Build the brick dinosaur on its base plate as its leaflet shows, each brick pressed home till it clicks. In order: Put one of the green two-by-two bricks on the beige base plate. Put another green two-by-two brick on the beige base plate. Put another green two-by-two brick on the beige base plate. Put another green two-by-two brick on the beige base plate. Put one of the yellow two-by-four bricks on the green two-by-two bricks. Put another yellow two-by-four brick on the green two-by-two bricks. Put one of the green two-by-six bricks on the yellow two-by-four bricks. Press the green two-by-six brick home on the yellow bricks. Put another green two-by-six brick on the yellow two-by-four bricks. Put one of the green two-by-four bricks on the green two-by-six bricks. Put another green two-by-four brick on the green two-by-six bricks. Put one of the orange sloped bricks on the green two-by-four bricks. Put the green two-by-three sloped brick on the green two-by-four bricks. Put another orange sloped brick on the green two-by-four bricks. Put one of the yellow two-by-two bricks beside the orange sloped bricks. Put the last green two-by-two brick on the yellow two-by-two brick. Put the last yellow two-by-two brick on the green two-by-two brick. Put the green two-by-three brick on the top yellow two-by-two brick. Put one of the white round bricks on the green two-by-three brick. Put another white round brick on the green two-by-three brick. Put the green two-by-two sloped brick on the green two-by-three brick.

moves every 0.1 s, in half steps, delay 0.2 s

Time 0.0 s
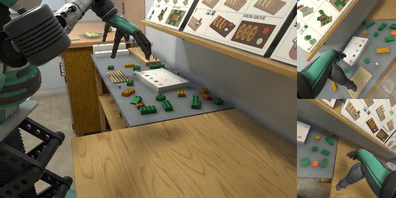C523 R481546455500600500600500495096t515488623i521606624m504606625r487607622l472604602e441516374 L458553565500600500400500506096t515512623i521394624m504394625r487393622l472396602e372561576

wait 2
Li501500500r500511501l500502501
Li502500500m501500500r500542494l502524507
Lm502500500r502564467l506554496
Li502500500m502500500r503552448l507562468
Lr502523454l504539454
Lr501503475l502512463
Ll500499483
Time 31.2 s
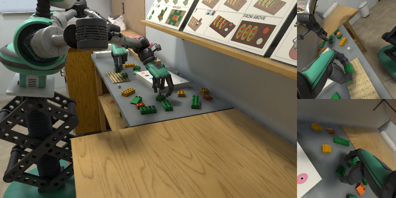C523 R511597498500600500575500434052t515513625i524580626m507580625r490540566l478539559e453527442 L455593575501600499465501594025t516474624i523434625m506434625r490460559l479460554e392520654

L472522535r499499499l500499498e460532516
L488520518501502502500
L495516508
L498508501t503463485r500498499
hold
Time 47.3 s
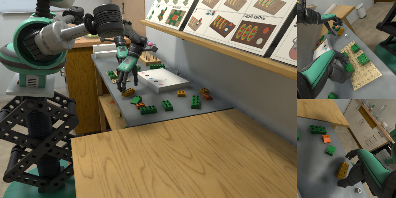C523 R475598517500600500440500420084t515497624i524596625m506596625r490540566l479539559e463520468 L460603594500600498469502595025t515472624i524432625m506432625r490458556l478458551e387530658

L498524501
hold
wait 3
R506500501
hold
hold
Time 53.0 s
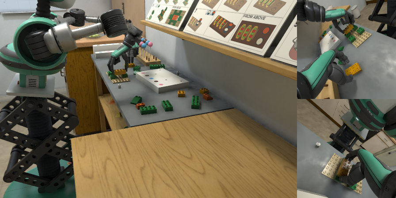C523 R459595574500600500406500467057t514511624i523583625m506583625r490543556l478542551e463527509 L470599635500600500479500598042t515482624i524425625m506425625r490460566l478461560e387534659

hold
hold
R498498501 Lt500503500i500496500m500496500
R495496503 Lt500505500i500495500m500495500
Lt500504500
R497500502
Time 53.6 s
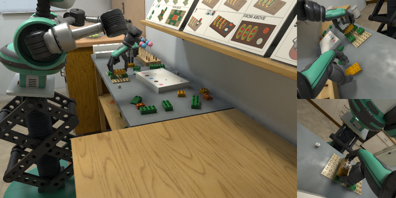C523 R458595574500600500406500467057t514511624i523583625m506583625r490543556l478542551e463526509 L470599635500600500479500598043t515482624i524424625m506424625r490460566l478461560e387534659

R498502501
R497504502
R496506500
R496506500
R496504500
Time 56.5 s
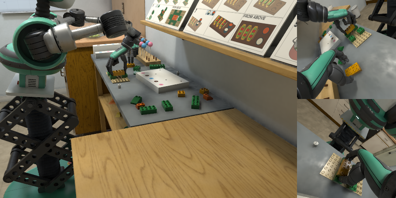C523 R457597574500600500406500467058t514510624i523583625m506583625r490543556l478542551e463528510 L469599635500600500479500598046t515484624i524422625m506422625r490460566l478461560e388534659

R502498499t500499500i500502500m500502500 L499524503t500497500m500505500
R502496499501500502500t500498500i500503500m500502500 L500518500t500497500i500504500m500505500
R503488501497500514500t501491499i500508500m500509500r500499504l500499503 Lt500497500i500504500m500505500
R503478501490500528500t501491500i500509500m500511500 Lt500497500i500504500m500505500
R501462494484496541500t501494500i500506500m500507500r500498507l501498506 Lt500496500i500504500m500505500
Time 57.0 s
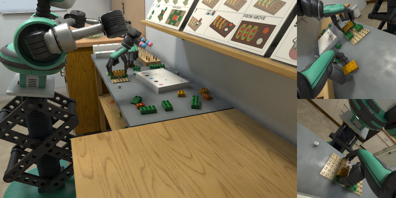C523 R457596574499600500406499467065t514507624i523587625m506586625r490543556l478542551e463527509 L469605636500600499478501598033t515478624i524429625m506430625r490460566l478461560e388536659

R497454481482486545500i500501500m500501500l500499503e492544529 L499496498t500501500i500504500m500502500
R483464444487466528500t500501500r500500503l500500503e504510495 L496468493501498502500t500499500i500499500
R472484409495448508500r500500502l500500502 L490442480t501484496i499506498m499507497r500499498l501499499e485474503
R470496391501438494500r500500502 L475452447502496499500t503469490i498512496m499513494r500500497l501500497e471476507
R479502390503436493500 L461482413502494499500t504461484i498518494m499518492e463486509
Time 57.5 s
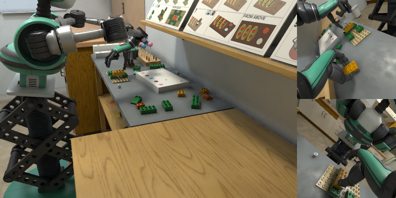C523 R455588567473595486416470454079t515499624i523594625m506594625r490541563l478540557e462534514 L469601635499600500477500597030t515478624i524432625m506433625r490460566l478461560e387535659

R492506396504436495500l501500501 L455498396500492500500t504463485i498518494r500500497l501500497e463492509
R505508401505436497500r500499501e501454447 L453492394500492500500i498519494m499519492r500500497
R518508405505434497500e490428454 L455482393500492500500l501499498
R528506406503434498500l500499501e477414460 L453480394498494501500t503464485r500500497l500500498
R538504407503436498500e477428453 L459484410498494501500
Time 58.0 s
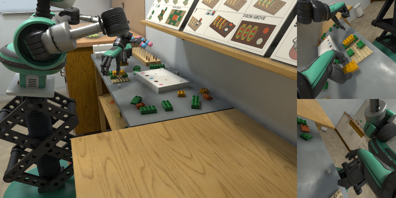C523 R452589543486597480447476418079t515500624i523594625m506594625r490541565l479540558e465524497 L460596615500600500472500596025t516474624i523433625m506434625r490460562l479461556e379531661

R548506412503436498500e484454439 L467496431r500499497l500500498
R563506417504434500500e489474424 L482504454500496500500
R575508421503434501500 L489512472
R584508424503436501500 L494516487r500499498l500499499
R595506429504436500500 L497514495
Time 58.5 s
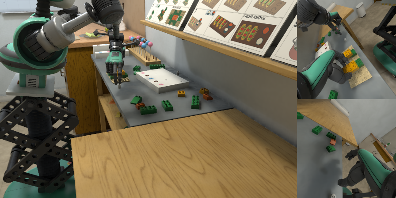C523 R465591518500598482505482402079t515500624i523593625m506594625r490540566l479539559e461509483 L452594594500600500468499595025t515474624i523433625m505435625r490459558l479460553e378528661

R607506433506436501500
R616506437506436501500e469524389 L500502500r500499499l500499499
R622508443504438502500e471552388
R627508449503440501500e472576394
R630508454503442501500e472586409
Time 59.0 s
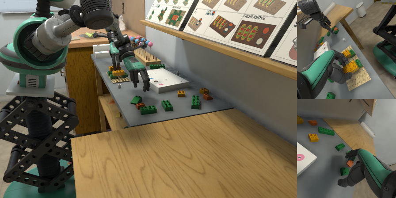C523 R491593501506599489556488418079t515500624i523593625m506594625r490540566l479539559e456511457 L451596593500600500468500595025t515474624i523433625m505435625r490458556l478459551e378529661

R632504458503446501500e476582430
R633506459503450501500e482562457 Le501502502
R635506463503452501500 L500500500
R630504469502454499500
R617504475502460499500
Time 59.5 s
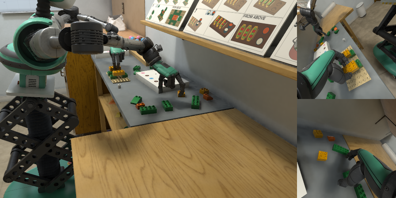C523 R524595491506600495588492453079t515500624i523593625m506594625r490540566l479539559e450529438 L451596593500600500468500595025t515474624i523433625m505435625r490458556l478459551e378529661

R592504481502470499500
R566504488502478499500 Lt502463484r499499499
R534502494
hold
hold
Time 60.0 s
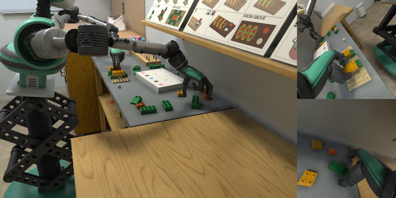C523 R548597485506600498597494478079t515500624i523593625m506594625r490540566l479539559e454532441 L451596593500600500468500595025t515474624i523433625m505434625r490457556l478459551e379529661

R500500500
hold
hold
hold
R500500500 L497498499
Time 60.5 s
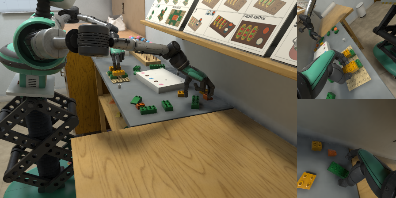C523 R548597485507600498597493479079t515500624i523593625m506594625r490540566l479539559e454532442 L451596593500600500468500595025t514474624i523434625m505434625r490457556l478459551e379529661

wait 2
L500500500
hold
Rt500507500i500494500m500494500 L501500497497500499500
Rt500512500i500489500m500488500 L505498492496502500500
Rt500512500i501488500m500488500 L505498492496502500500
R500500500t500510500i500496500m500496500r500500499 L503500493
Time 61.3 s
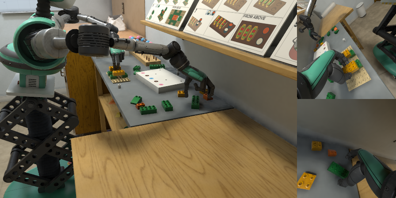C523 R548597485507600498597493479076t515501624i523592625m506593625r490540566l479539559e454532442 L451596592500600500468500595025t514474624i523434625m505434625r490457556l478459551e378529661

Rt500501500i500499500m500499500r500501500 L502504496
Rt500504500i500497500m500497500 L502504499
Rt501516498i499489499m500490498r500501498l500500498 L502504499
Rt500502500i500499500m500499500r500500501l501500500 L502506499
Rt500496500i500501500m500501500r500499501 L503506498
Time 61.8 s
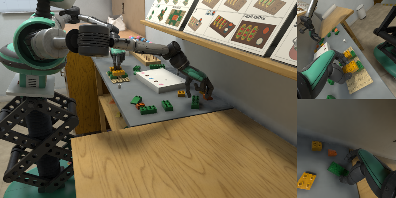C523 R548597485507600498597493479054t515513624i523582625m506582625r490540566l479539559e454532442 L452597591499600498468502595025t514474624i523434625m505434625r490457556l478459551e380529660

Rm500504501l500500501 L503504498
L502506499
L497506499
L496508500
L496510500
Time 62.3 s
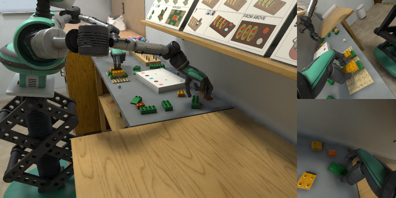C523 R548597485507600498597493479051t515514624i523580625m506580625r490540566l479539559e454532442 L453597591500600498468502595025t514474624i523434625m505434625r490457556l478459551e381529660

L497514502
L498518501
L498522501
L498522501t505464485
R501500502 L498524501
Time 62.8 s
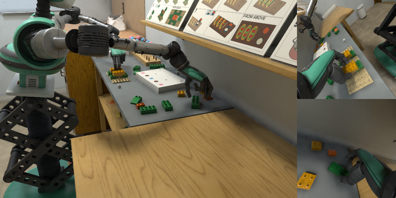C523 R548597485507600498597493479051t515513624i523580625m506580625r490540566l478539559e454532442 L452598591500600498468502595025t514474624i523434625m505434625r490457556l478459551e381530660

hold
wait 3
R504500502
hold
R504500502
hold
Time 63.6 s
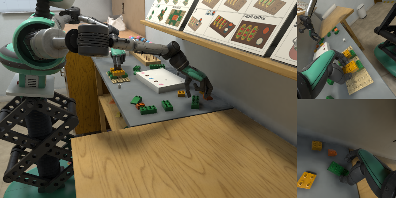C523 R548597485507600498597493479051t515513624i523580625m506580625r490540566l478539559e454532442 L453598591501600498468502595025t514475624i523434625m505435624r490457556l478459551e381530660

hold
R497508502499500503500t500506500i500495500m500496500 L497514502t502480495i499509498m501509497
R492514503502500506500 L497508502t499500500i500501500m500501500
R492522503503500508500i500495500m500496500 L498504501t500501500i500499500m500499500
R496524500503500508500t500504500i500495500m500496500 L497502502t500502500i500499500m499499500
R498522501502500506500t500503500i500495500m500496500 L498500501t500501500i500498500m500498500
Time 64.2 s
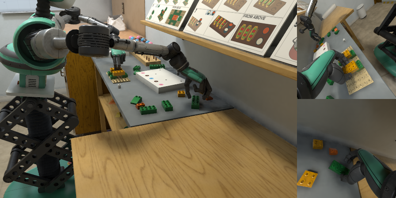C523 R547599486504600499598496479043t515518624i523575625m506577625r490540566l478539559e454532442 L452598591500600498468502595028t514476624i523433625m505434625r490457556l478459551e381530660

R500518500500500504500t500503500i500495500m500496500 L498496501t500502500i500498500m500498500
R500510500t500503500i500495500m500496500 L500476500t501508500i500490500m500491500r500501504l500501502e497488499
Rt500503500i500495500m500496500 L505456504500496500500t501511500i500488500m501489500r500501503l501502505e493484497
Rt500504500i500495500m500496500 L536454519500478500500t501508500i500491500m501490500r500502507l500501504e500480496
R497498499t500501500i500498500m500496500 L570468538500458500500r500501504e512482492
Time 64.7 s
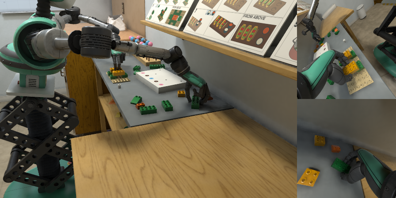C523 R547603486500600500598500479032t515522624i523568625m506571625r490540566l478539559e455534443 L452596591499600498468502595040t514481624i523426625m505427625r490458557l478459552e380530660

R493478507499500498500t500499500i500501500m500496500 L594488549500444500500t501500500l500500502e521478489
R481458519498498494500i500501500m500496500e487480487 L600504552502440499500r500500502
R453450545498492494500t501508499i500495499m500498499r500500499 L598512553503440501500e541486483
R427454571501488497500t502524494i499488497m500492497r500500497l501501498 L598510553502440499500r500500502l501500502e542498485
R410474586500486500500t503537487i498481494m500486494 L598516553502438499500r500500502
